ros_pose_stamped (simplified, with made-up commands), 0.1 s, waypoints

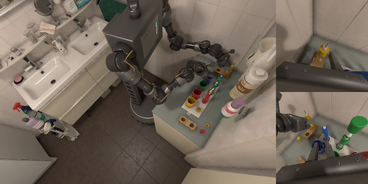R 537 123 167, 59 41 -70, 56 -83 -1, 23. L 663 284 103, 77 -4 -64, -6 -100 0, 48. Base. Camera 470 -590 1093, -34 34 -88, 87 47 -16
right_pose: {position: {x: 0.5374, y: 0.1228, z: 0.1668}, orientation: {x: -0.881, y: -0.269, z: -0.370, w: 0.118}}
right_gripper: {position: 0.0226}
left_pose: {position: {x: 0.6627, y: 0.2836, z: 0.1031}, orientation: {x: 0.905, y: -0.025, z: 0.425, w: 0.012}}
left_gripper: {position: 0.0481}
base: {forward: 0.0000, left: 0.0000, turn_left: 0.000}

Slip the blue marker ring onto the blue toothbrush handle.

right_pose: {position: {x: 0.5670, y: 0.1348, z: 0.1826}, orientation: {x: -0.893, y: -0.221, z: -0.380, w: 0.093}}
right_gripper: {position: 0.0178}
left_pose: {position: {x: 0.6624, y: 0.2831, z: 0.1032}, orientation: {x: 0.904, y: -0.032, z: 0.427, w: 0.015}}
base: {forward: -0.0002, left: 0.0000, turn_left: 0.000}
